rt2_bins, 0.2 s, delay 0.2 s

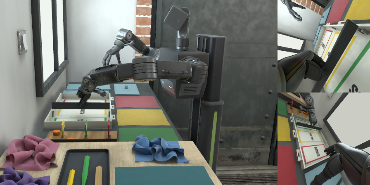R 353 -321 212, 0 0 -100, 90 44 0, 81, tips 13 -10 103, 18 89 104, 3 90 105, -11 90 102, -24 88 86. L 568 -7 68, 42 -17 -89, 21 97 -9, 0, tips 12 -33 103, 19 -45 105, 5 -45 104, -9 -36 47, -18 -35 43. Base. Camera 679 1437 501, -26 -93 -25, -96 26 3

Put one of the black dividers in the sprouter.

0 128 128 128 128 128 128 0 128 128 128 128 128 128 128 128 128 128 128 128 128 128 128 128 128 123 128 128 128 253 128 128 128 128 128 128 128 128 128 128 128 128 128 128 128 128 128 128
